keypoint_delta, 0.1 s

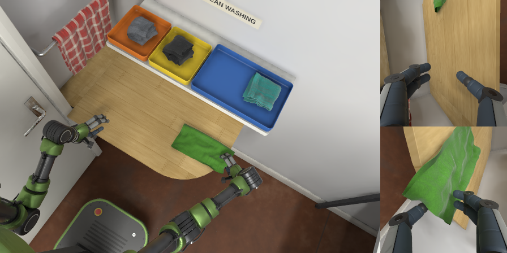R 312 1261 319, -35 62 70, -28 -79 55, 34, tips 0 -25 145, 12 26 146, -12 27 146. L -263 1152 443, 65 50 58, -38 87 -33, 49, tips 0 34 145, 12 -33 146, -12 -33 146. Base. Camera 1284, 11 93 36, 99 -11 0

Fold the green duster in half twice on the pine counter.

R501503498499496504502505498t500502500i500496501m500496501 L500500500498504498502496501t500500500i500499500m500500500 B500500500
